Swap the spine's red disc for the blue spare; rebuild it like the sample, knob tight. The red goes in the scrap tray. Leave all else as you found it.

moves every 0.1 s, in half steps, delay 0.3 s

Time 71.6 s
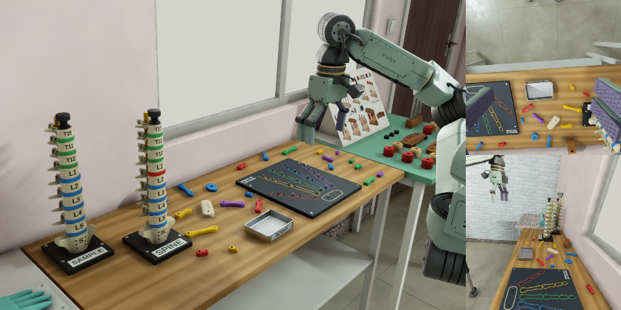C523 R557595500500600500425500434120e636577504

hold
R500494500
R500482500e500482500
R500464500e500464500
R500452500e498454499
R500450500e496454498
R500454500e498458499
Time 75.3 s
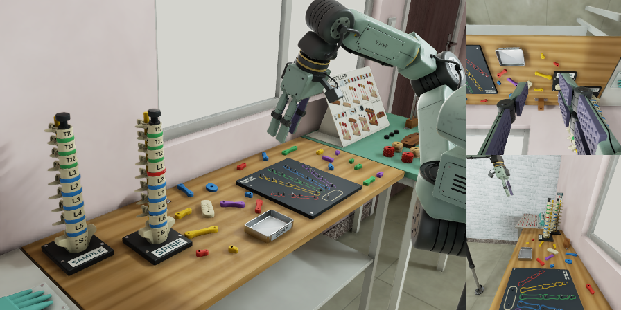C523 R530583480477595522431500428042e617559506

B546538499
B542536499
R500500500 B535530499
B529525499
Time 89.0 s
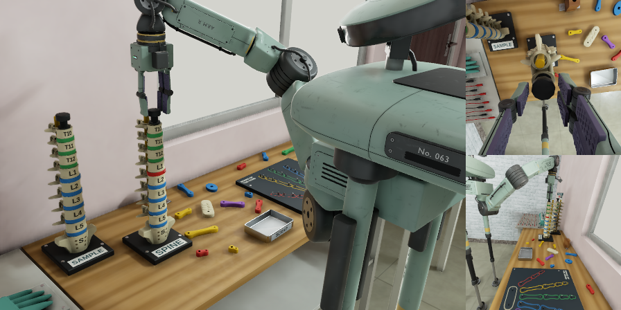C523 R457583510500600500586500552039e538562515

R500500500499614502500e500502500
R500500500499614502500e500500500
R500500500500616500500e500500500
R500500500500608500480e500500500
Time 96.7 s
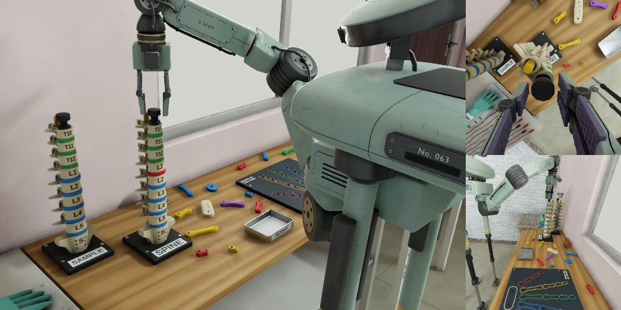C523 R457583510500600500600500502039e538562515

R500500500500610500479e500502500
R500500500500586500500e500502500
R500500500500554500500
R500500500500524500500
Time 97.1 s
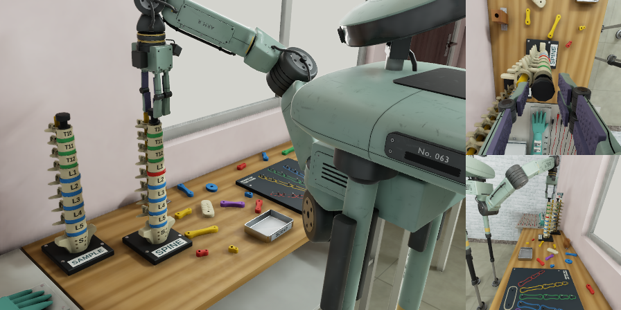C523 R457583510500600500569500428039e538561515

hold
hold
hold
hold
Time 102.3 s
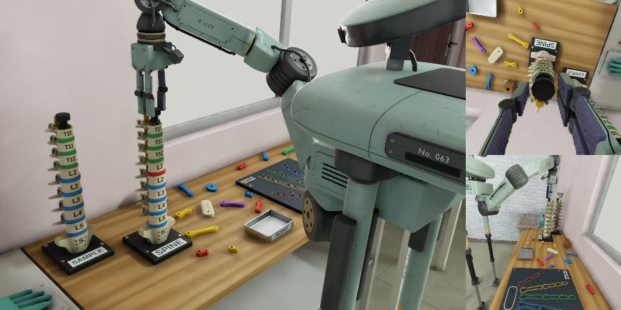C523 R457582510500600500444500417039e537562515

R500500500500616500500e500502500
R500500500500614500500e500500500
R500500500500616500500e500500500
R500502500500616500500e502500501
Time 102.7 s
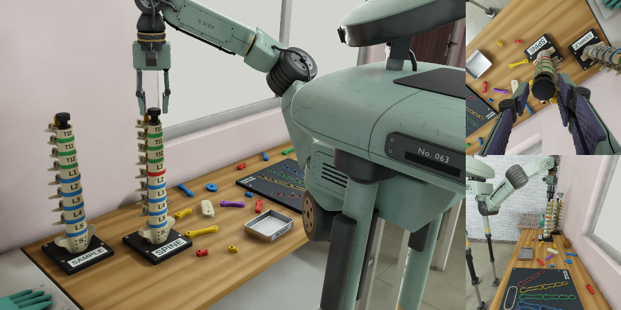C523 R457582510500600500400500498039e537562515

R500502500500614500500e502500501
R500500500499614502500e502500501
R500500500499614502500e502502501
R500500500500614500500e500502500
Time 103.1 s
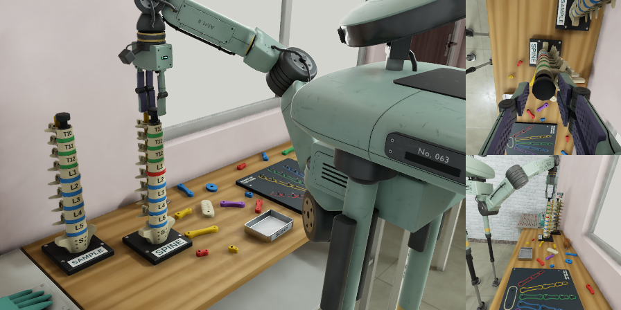C523 R457582510500600500431500573039e537561515

R500500500500614500500e498500499
R500500500500614500500e500500500
R500500500500612500500e500500500
R500502500500612500500e500500500
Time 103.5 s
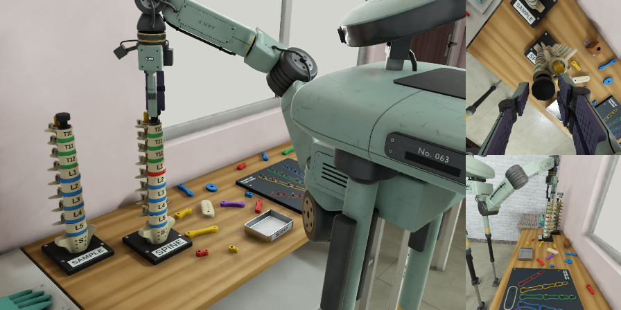C523 R457582510500600500508500600039e537562515

R500502500500614500500e500500500
R500500500500616500500e500500500
R500500500500614500500e500500500
R500500500500614500500e502500501
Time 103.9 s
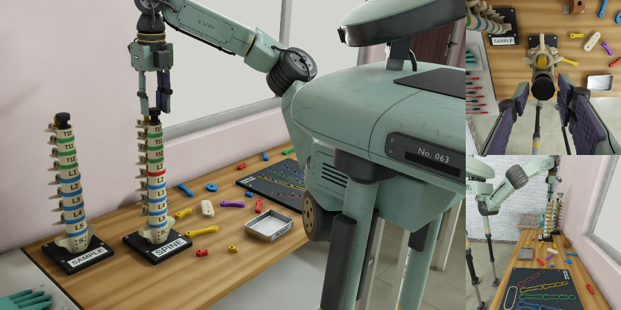C523 R457582510500600500579500561039e537562515

R500500500500616500500e502500501
R500500500502614501500e502502501
R500502500502614501500e500502500
R500500500499610502480e500502500
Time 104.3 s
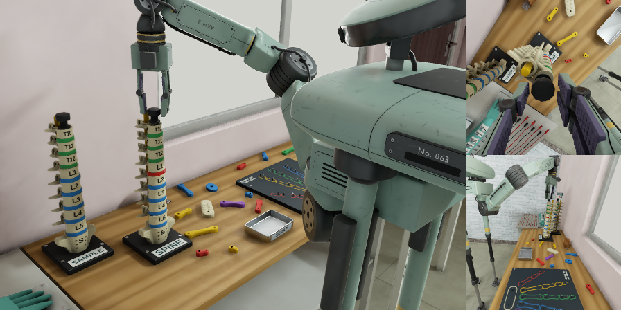C523 R457583510500600500600500492039e537561515

R500500500499586502500e500500500
R500500500500554500500
R500500500500524500500
hold
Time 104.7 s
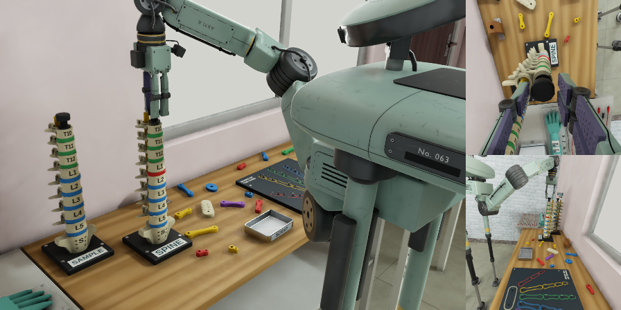C523 R457583510500600500554500416038e538562515

R501500498500500500500
hold
hold
hold
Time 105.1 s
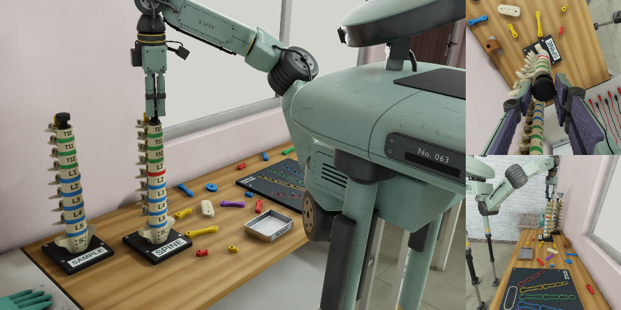C523 R457583510499600500532500405030e538561515

R500500500498486499500
R501500498500466500500e490516510
R501500498500432500500e490518510
R501500498499402497500e493510505
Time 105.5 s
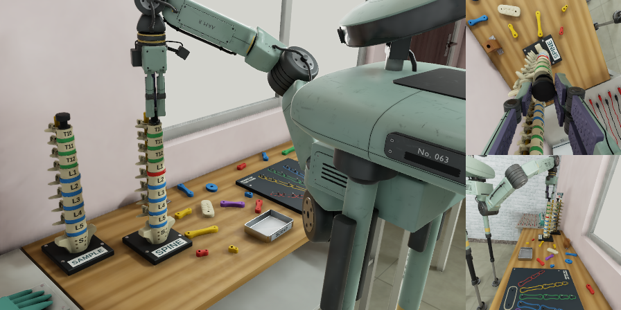C523 R457583510499600500532501405030e538561515

R501500498501386498500e496504503
R501500498501384498500e500500500
R501500498499384497500e501500498
R501500498501384498500e501498498
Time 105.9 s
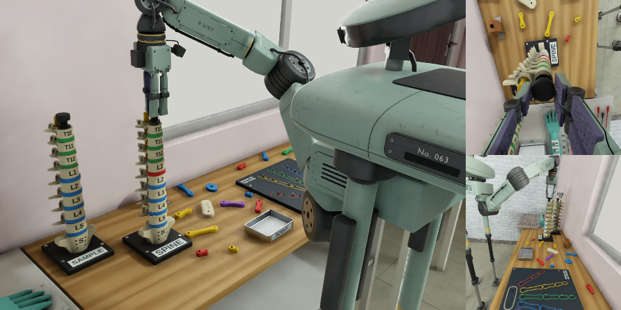C523 R457583510500600500570500428030e537564516

R501498498501384498500e500500500
R501498498499386497500e498500499
R501498498499384497500e499498497
R501498498501384498500e499498497
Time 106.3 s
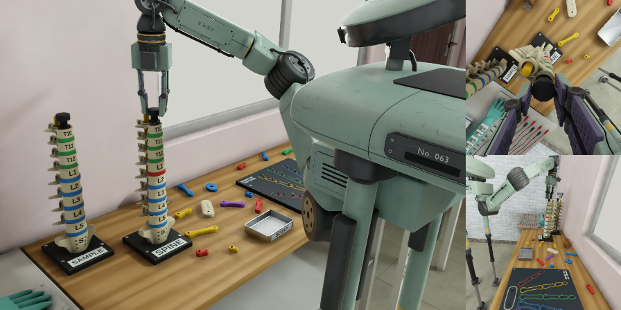C523 R457583510499600500600501494030e537564516

R501498498501382498500e498498499
R501498498501384498500e498498499
R501498498501384498500e499498497
R500498500503384499500e499498497
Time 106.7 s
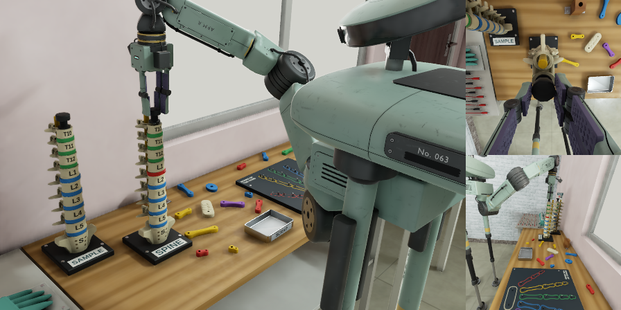C523 R457583510499600500564501577030e537564516

R500498500503386499500e499496497
R500498500503384499500e499496497
R500498500503384499500e502496496
R500498500502384501500e501498498
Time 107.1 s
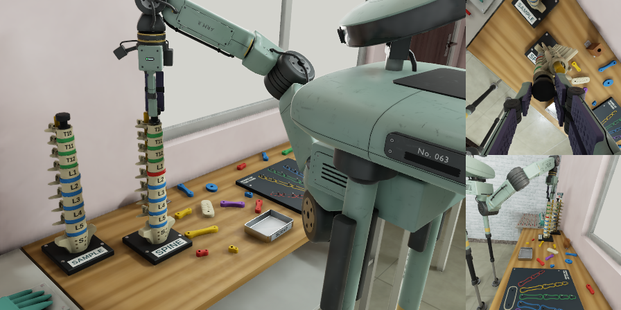C523 R457583510499600499486501599030e536564516

R500496500502386501500e503498499
R500496500502386501500e503498499
R500496500502382501500e503498499
R500496500500384500500e501498498
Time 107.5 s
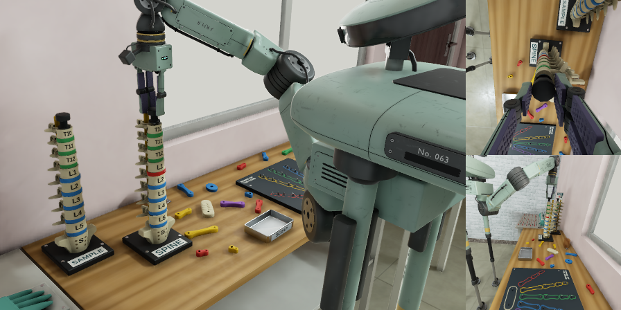C523 R457582510500600499417500555030e536563516

R500496500500386500500e501498498
R500496500500386500500e501498498
R500496500500386500500e500498500
R500496500500384500500e500498500
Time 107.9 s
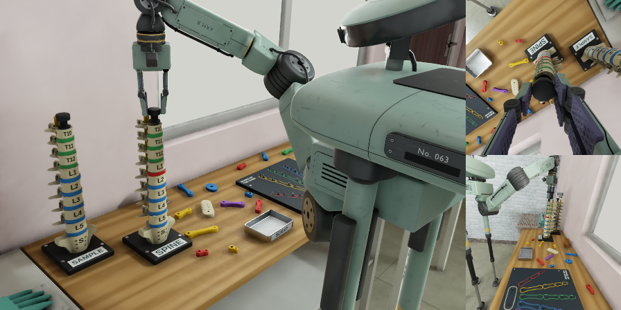C523 R457582510500600500401500485030e536563516

R500496500500388500500e501498498
R501496498500392500500e499498497
R501496498500430500500
hold
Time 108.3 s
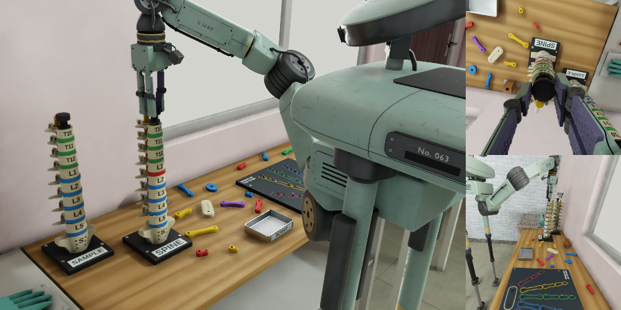C523 R457582510500600500453500411030e536563516

R501496498500496500500
hold
R501500498
hold
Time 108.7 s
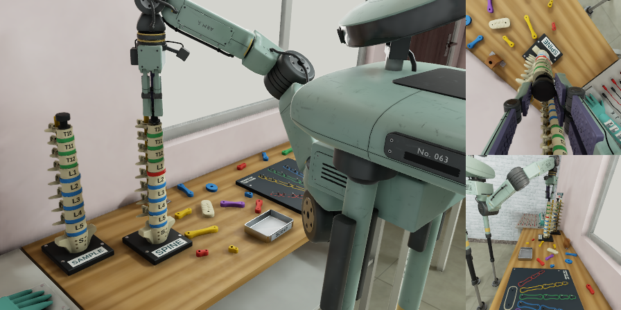C523 R457582510500600500503500400030e536563516

hold
hold
R500500500
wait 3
R500500500500500500510
R500500500500500500509
hold
hold
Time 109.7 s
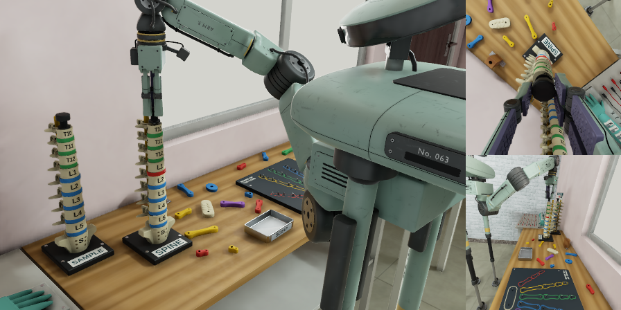C523 R457582510500600500503500400030e536564516

hold
R500498500500530500500
R501496498500574500500e506490494
R503496499500604500500e506490494
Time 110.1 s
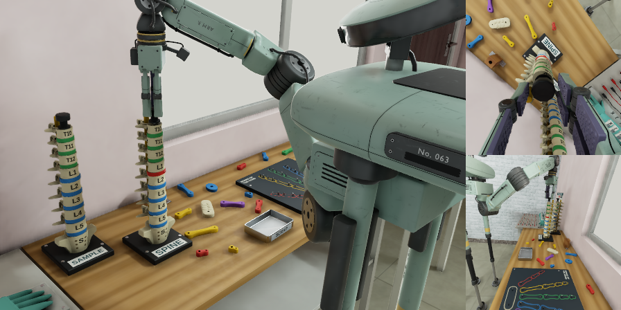C523 R457582510500600500503500400039e536564516

R500500500500614500500e505494496
R500500500500616500500e503498499
R500500500499614502500e502500501
R500500500499614502500e502500501
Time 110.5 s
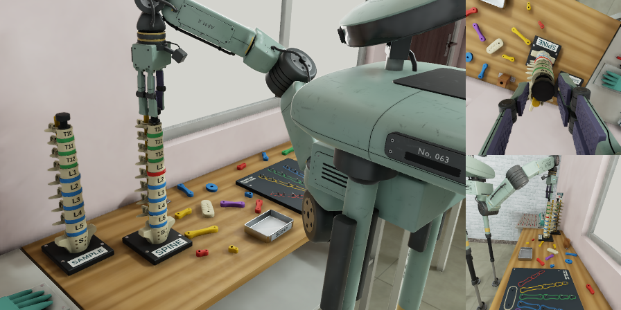C523 R457582510500600500460500408039e537562515

R500502500500616500500e500500500
R500500500500614500500e500500500
R500500500500614500500e500502500
R500500500500616500500e500502500
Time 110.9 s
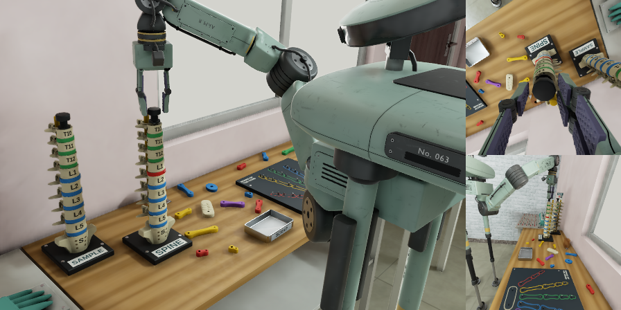C523 R457582510500600500402500479039e538562515

R500502500500614500500e500500500
R500500500499614502500e502500501
R500500500499614502500e502500501
R500500500500614500500e500500500
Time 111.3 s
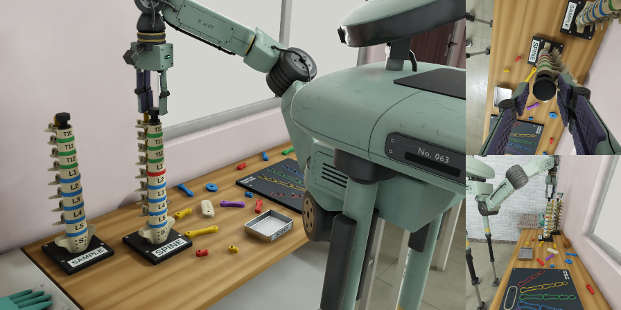C523 R457582510500600500419500559039e537562515

R500502500500614500500e500500500
R500500500500614500500e500500500
R500500500500616500500e500500500
R500500500500616500500e500500500
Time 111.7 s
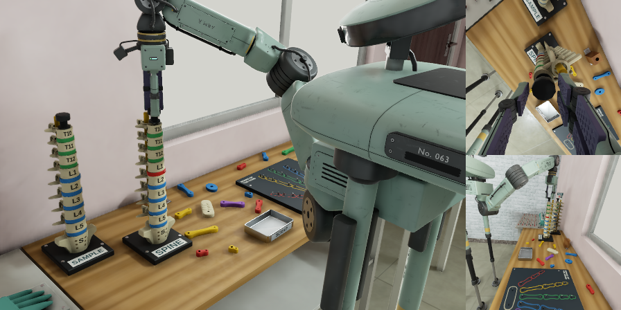C523 R457582510500600500489500599039e538561515

R500502500500612500500e500502500
R500500500500614500500e500502500
R500500500500614500500e500500500
R500500500502616501500e502500501
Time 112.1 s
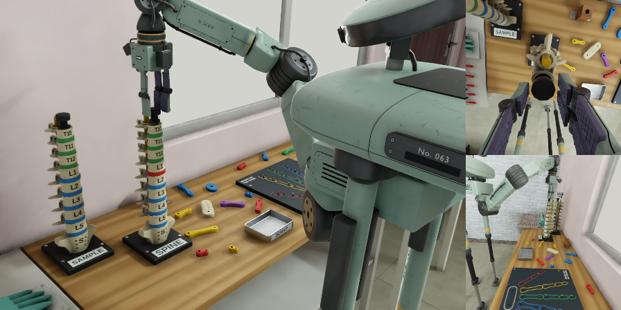C523 R457582510500600500567500574039e538561515

R500500500502614501500e502500501
R500500500499614502500e500500500
R500502500499614502500e500500500
R500502500500616500500e500500500
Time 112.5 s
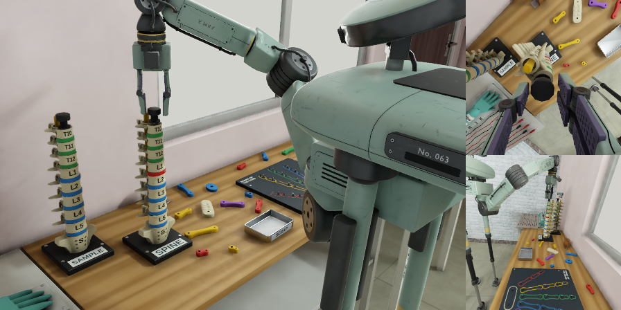C523 R457582510500600500600500500039e538562515

R500500500500612500480e497500501
R500500500500596500500e500500500
R500500500500566500500e500500500
R500500500500534500500
